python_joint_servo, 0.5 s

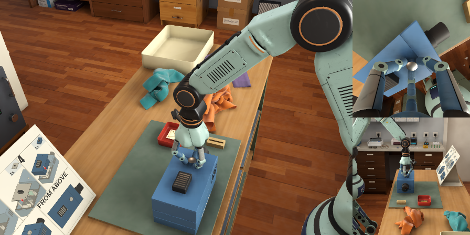R joints -1 17 114 -1 42 153, 418 8 946, -1 0 -100, -88 -47 1, 24, tips 0 -19 147, 18 10 147, -17 10 147. Torso joints 265. Base. Camera 136 634 1679, 36 -68 -64, -89 -45 -2
arm.servo_j([-0.020, 0.291, 1.986, -0.010, 0.728, 2.675])
arm.gripper.move(0.024)
arm.move_thumb(0.000, -0.019, 0.147)
arm.move_index(0.018, 0.010, 0.147)
arm.move_middle(-0.017, 0.010, 0.147)
torso.move(0.265)
base.move(0.000, 0.000, 0.000)

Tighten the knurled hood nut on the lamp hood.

arm.servo_j([-0.019, 0.291, 1.985, -0.006, 0.729, 1.662])
arm.gripper.move(0.021)
arm.move_index(0.015, 0.009, 0.146)
arm.move_middle(-0.016, 0.009, 0.147)
